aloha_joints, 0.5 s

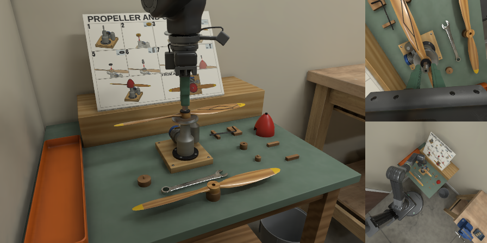R joints -27 44 75 0 61 -46, 584 194 178, 1 0 -100, -96 29 -1, 21. Torso joints 494. Base. Camera 17 411 396, 85 -32 -42, -35 -94 -1
[-0.473, 0.763, 1.312, -0.005, 1.060, -0.798, 0.19, 0.494, 0.000, 0.000, 0.000]

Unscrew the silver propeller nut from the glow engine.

[-0.470, 0.766, 1.306, 0.000, 1.071, 0.304, 0.19, 0.494, 0.000, 0.000, 0.000]
